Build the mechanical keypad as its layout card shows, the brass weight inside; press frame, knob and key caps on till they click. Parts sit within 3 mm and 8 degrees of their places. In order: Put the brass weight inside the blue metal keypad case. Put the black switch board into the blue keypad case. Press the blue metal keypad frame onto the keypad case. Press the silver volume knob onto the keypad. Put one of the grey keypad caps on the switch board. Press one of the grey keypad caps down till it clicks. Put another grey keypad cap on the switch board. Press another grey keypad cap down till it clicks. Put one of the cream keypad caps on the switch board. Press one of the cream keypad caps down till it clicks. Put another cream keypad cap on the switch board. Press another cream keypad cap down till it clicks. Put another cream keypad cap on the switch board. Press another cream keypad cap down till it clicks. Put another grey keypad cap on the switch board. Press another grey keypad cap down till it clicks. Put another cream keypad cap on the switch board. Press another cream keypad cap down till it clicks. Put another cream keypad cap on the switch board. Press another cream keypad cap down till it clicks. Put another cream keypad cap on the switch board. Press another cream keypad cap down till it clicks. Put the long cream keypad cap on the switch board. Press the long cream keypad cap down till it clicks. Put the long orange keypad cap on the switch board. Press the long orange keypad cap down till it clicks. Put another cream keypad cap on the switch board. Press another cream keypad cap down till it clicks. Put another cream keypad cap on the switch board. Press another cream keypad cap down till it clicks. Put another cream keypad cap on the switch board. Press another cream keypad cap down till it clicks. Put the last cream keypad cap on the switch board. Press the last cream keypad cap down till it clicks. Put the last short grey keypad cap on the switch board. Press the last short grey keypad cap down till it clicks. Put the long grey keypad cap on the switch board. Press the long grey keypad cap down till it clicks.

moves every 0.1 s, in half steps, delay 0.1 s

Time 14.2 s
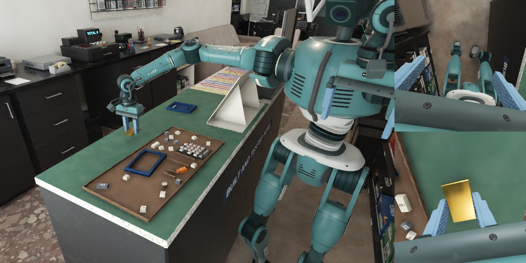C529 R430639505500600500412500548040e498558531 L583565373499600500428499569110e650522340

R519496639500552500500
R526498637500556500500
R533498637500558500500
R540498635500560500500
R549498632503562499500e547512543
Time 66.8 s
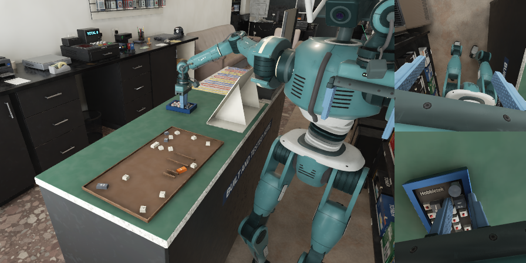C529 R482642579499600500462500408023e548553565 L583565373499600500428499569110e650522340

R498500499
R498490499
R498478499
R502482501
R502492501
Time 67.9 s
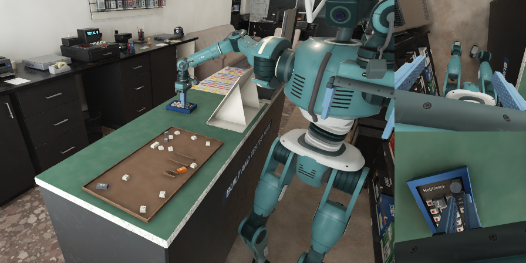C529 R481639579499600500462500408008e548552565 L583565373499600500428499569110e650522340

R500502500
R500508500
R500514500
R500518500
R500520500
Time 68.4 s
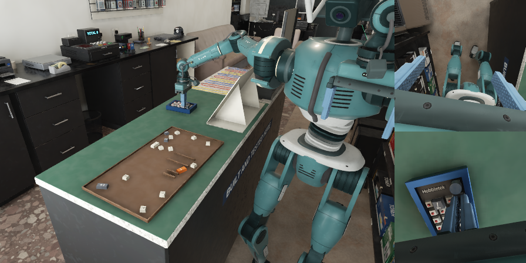C529 R481641579499600500462500408004e548552565 L583565373499600500428499569110e650522340

R500520500
R500520500501500498500
hold
hold
R500504500
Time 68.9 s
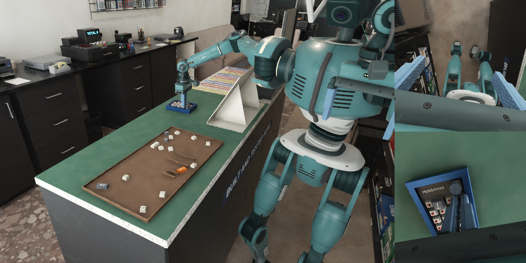C529 R481641579499600501461500408004e548553564 L584565373499600500428499569110e650522340

R498490493
R495478463500510500500e508484501
R492470423500520500500e504480499
R488478389500528500500
R484492370500534500500
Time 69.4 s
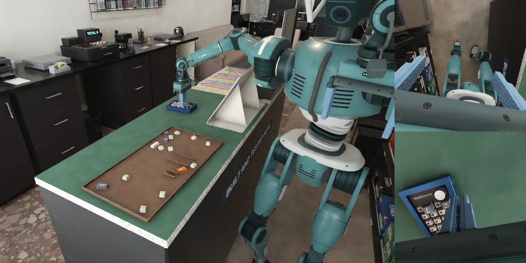C529 R480636568499600500453500412004e549550564 L583565373499600500428499569110e650522340

R481500361500536500500e465486491
R481502359500536500520e455500489
R484502358500538500500e447506487
R483502360499538502500e435508479
R483502360499538502500e430518475
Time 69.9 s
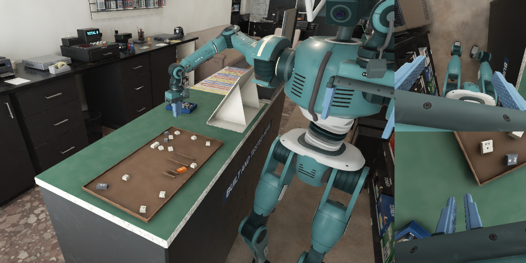C529 R476636531499600501427500431019e539547562 L583565373499600500428499569110e650521340

R483502360498538499500
R481500359498538499500
R483504360500536500500
R482504357499536502500
R484504358499538502500
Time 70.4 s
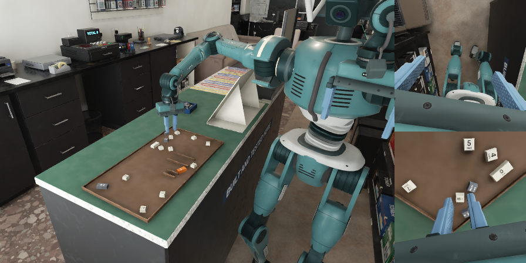C529 R472637495500600501409500458024e517553551 L583565373499600500428499569110e650522340

R483502360497538501500
R481502359497536501500
R481504359499536502500
R484504358500538500500
R484504358500538500500e447524381
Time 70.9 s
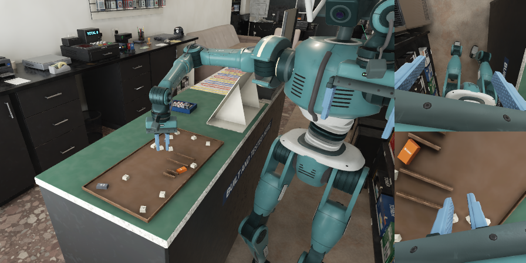C529 R468637457499600500400499490024e496562528 L583565373499600500428499569110e650522340

R484504358497536501500e457516376
R483506360499536502500
R485506360499536502500
R485508360499536502500
R485508362497536501500
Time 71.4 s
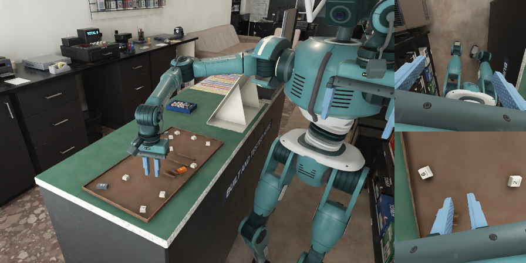C529 R463639417499600500404499527024e486569487 L583565373499600500428500569110e650522340

R486512371497534501500
R486514388499528502500
R490518423499520502500
R494518456497512501500
R495514484
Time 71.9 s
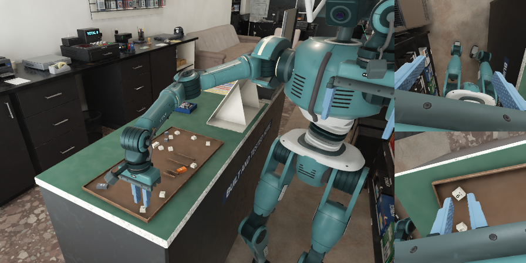C529 R461642392499600500412499547024e492572461 L583565373499600500428499569110e650522340

hold
hold
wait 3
R497500501
hold
hold
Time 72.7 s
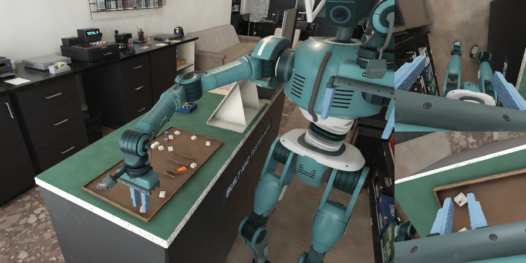C529 R461643391499600499412499548024e493573458 L583565373499600500428499569110e650522340

hold
R502500501500488500500
R503498503502472501500
R503496505502452501500
R503496505501438498500
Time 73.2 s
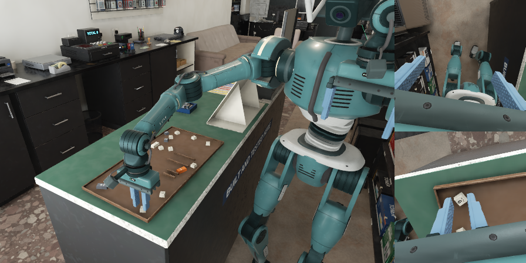C529 R461643392499600500407499536024e492573459 L583565373499600500428499569110e650522340

R504500506501444498500
R503504503500462500500
R502504501500480500500
hold
hold
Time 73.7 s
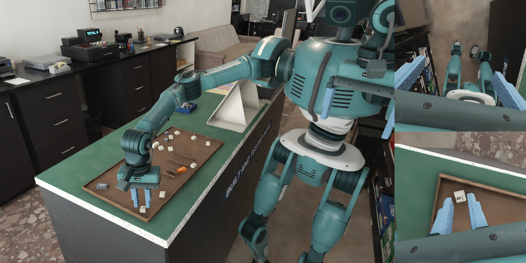C529 R461643393499600500400499501024e492573460 L583565373499600500428499569110e650522340

hold
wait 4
R502508501
R502518501500498500500
R502524501
R500522500
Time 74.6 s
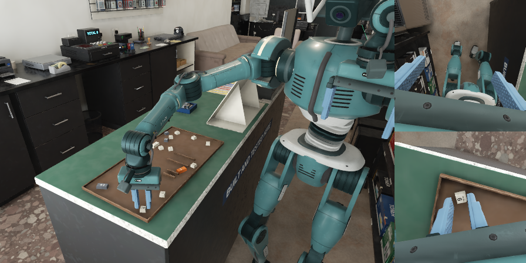C529 R462645393499600500400499500024e492574460 L583565373499600500428499569110e650522340

R500514500
R500508500
hold
R500502500500500500484
hold
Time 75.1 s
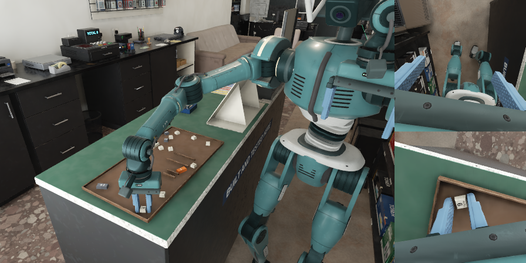C529 R462648393499600500400499499024e493575459 L583565373499600500428499569110e650522340

hold
hold
R497500501
R499486502
R499470508
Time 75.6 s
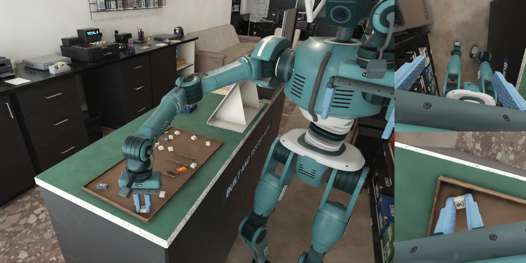C529 R462648392499600500400499499017e493575459 L583565373499600500428499569110e650522340

R505462544500502500500
R507468587500504500500
R510476623500508500500
R513484639500508500500
R515490646501508498500
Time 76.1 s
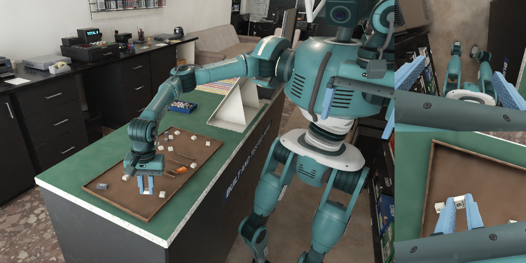C529 R463640408498600499400498502017e487570479 L583565373499600500428499569110e650522340

R515492646501508498500
R515494646501510498500
R514494648503510499500
R514494648503508499500
R515494646501508498500
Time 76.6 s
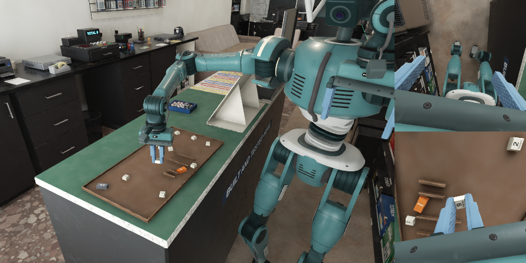C529 R467638446499600499401499510017e490565516 L583565373499600500428499569110e650522340

R515496646501508498500
R515496646501508498500
R515496646501510498500
R515496646500510500500e585468581
R515498644502508501500
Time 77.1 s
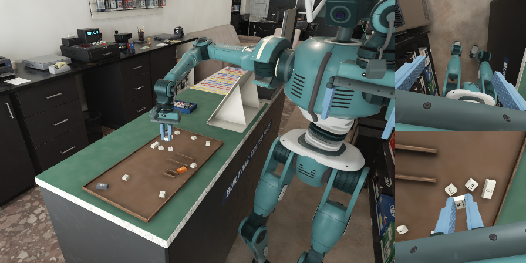C529 R470637484500600500402500518017e508556544 L583565373499600500428499569110e650522340

R515498644500508500500
R515498646501508498500
R515496644501508498500e577474536
R514496644502510501500e574484531
R514498644500510500500
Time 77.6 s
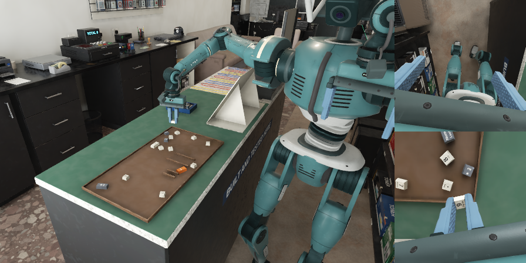C529 R474636522500600500403500525017e531548559 L583565373499600500428499569110e650522340

R515500644500508500500
R515500644500508500500e544498513
R514498644502508501500e537506510
R514498642500508500500e525518508
R515502632501508498500e513520504
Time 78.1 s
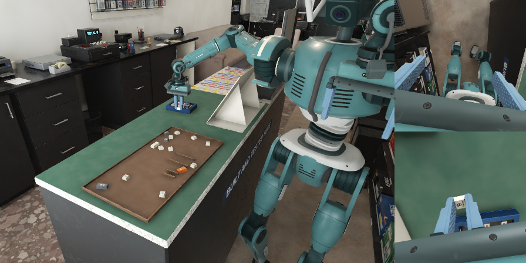C529 R477636560499600500406499533017e545547563 L583565373499600500428499569110e650522340

R512504616500508500500
R507506582
R503508547502502501500
R502508520
R500504506
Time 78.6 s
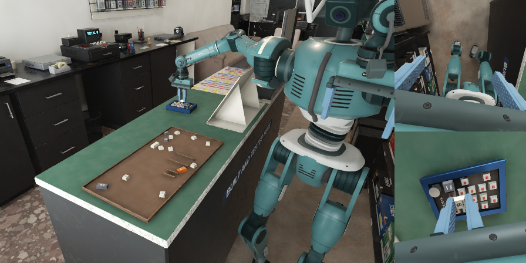C529 R480637586500600500408500538017e545552564 L583565373499600500428499569110e650522340

hold
hold
R496504492
R494510487
R493518489
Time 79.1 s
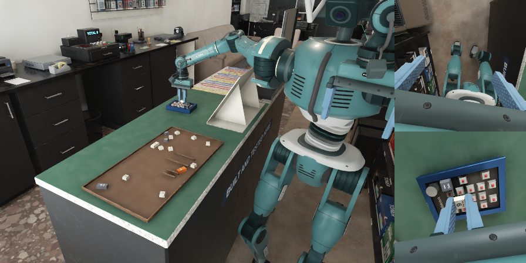C529 R479638586499600501408499538017e545552564 L583565373499600500428499569110e650522340

R497520495
R498514499
R500506500500500500510
R500502500500500500505
hold
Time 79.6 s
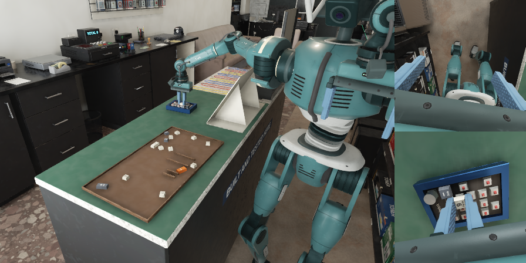C529 R479642585500600501408500538022e543554564 L583565373499600500428499569110e650522340

hold
R500498500
R500490500
R500482500
R500486500
R500494500
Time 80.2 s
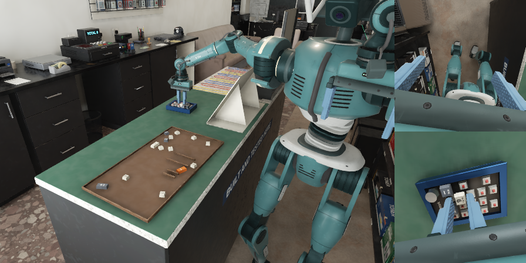C529 R479639585500600501408499538022e544552564 L583565373499600500428499569110e650522340

hold
R500500500500500500485
hold
hold
hold
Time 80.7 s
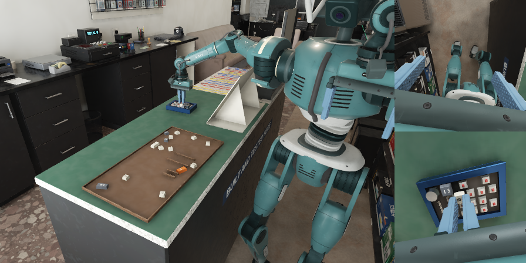C529 R478639585500600501408499538005e544552564 L583565373499600500428499569110e650522340

R500502500
R500508500
R500514500
R500518500
R500518500
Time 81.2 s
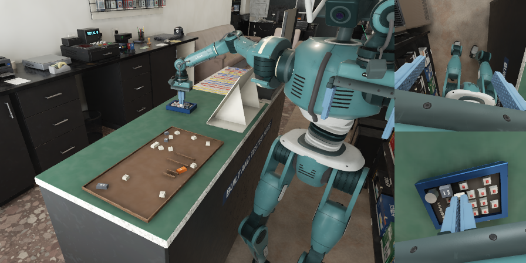C529 R479641585500600501408499538004e543553564 L583565373499600500428499569110e650522340

R500518500
hold
hold
R500502500
R500488494
R498476461500508500500e516484503
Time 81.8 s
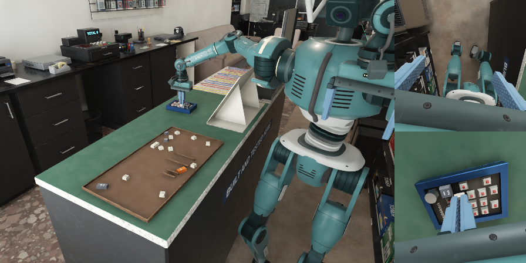C529 R478640585500600501408499538004e543553563 L583565373499600500428499569110e650522340

R499470422500518500500
R495480387500524500500
R495492368500528500500
R495500357500530500500e485476493
R495500355500530500521e472488491
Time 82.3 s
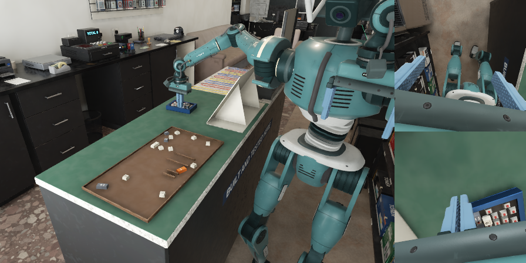C529 R478636560499600501416499554004e545546563 L583565373499600500428500569110e650522340

R493500356500530500500e461498489
R495502357500530500500e452506486
R495504357498532499500
R495504357497532501500
R495504357499530502500
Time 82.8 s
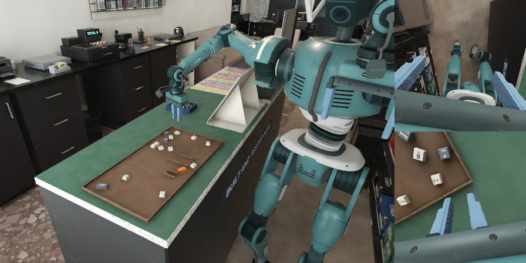C529 R477636522500600500434500575025e534546560 L583565373499600500428500569110e650522340

R495504357500530500500
R495504357500532500500
R495504357500532500500
R495504355497530501500
R493504355497530501500
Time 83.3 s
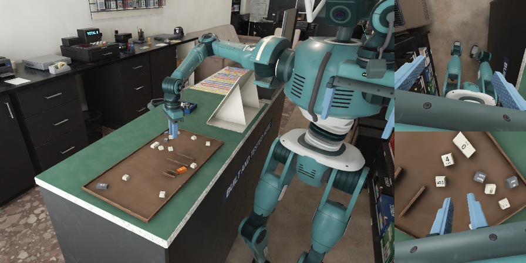C529 R476637480500600500459500591025e508556543 L583565373499600500428499569110e650522340

R495504357499530502500
R495504357500530500500e428542392
R495504355498532499500e437532384
R495506355497530501500
R495508357499530502500
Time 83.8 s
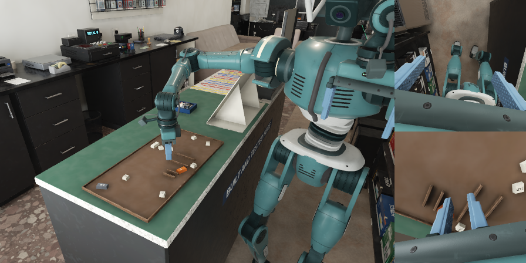C529 R475638446500600500483500598025e493565521 L583565373499600500428500569110e650522340

R496510360500530500500
R497510368500528500500
R498514384497524501500
R497516421497516501500
R497518457499508502500
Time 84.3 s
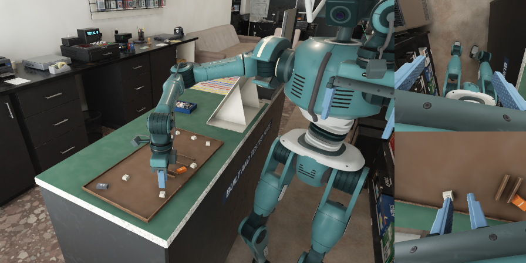C529 R474641411500600500508500600025e487573485 L583565373499600500428499569110e650522340

R497512484499504502500
R499506496
hold
hold
R497510501
R497520501
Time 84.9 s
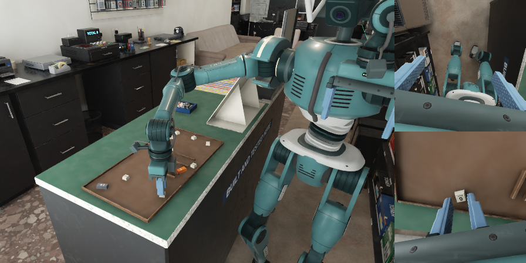C529 R474643409499600499509501600025e487574482 L583565373499600500428499569110e650522340

R500524500
R500522500500498500500
R500516500
hold
hold
